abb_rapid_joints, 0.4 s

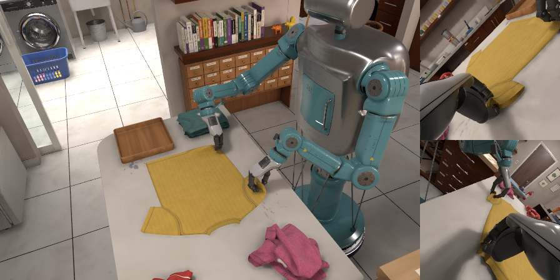R joints 49 21 -32 81 68 -86 -56, 522 -122 28, 0 0 -100, 7 100 0, 0, tips 15 42 122, 20 57 125, 3 56 124. L joints 18 14 -25 121 0 -90 29, 466 153 15, 0 0 -100, -100 0 0, 9, tips 15 -35 124, 21 -58 125, 4 -59 125. Torso joints 272. Base. Camera 881 906 899, -24 -75 -61, -93 35 -7
T_ROB_R: MoveAbsJ [48.6,21.0,-31.5,81.3,67.8,-86.2,-55.8], vmax, fine, tool0;
T_ROB_R: g_MoveTo 0.0;
T_ROB_R: Set_thumb [15.3,41.6,122.2];
T_ROB_R: Set_index [19.8,57.3,124.6];
T_ROB_R: Set_middle [3.5,55.7,124.0];
T_ROB_L: MoveAbsJ [18.5,14.3,-25.4,121.2,0.0,-90.3,28.9], vmax, fine, tool0;
T_ROB_L: g_MoveTo 8.6;
T_ROB_L: Set_thumb [15.5,-35.1,123.8];
T_ROB_L: Set_index [20.7,-58.2,124.8];
T_ROB_L: Set_middle [4.3,-59.2,124.9];
Set_torso [272.4];
Set_base [0.0,0.0,0.0];

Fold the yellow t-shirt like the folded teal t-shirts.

T_ROB_R: Set_thumb [18.5,64.5,111.1];
T_ROB_R: Set_index [19.7,40.1,117.2];
T_ROB_R: Set_middle [4.7,49.6,120.8];
T_ROB_L: MoveAbsJ [18.3,14.3,-25.4,121.2,0.0,-90.4,28.9], vmax, fine, tool0;
T_ROB_L: g_MoveTo 0.0;
T_ROB_L: Set_thumb [15.5,-40.3,124.1];
T_ROB_L: Set_index [20.7,-51.7,125.5];
T_ROB_L: Set_middle [4.3,-52.4,125.5];
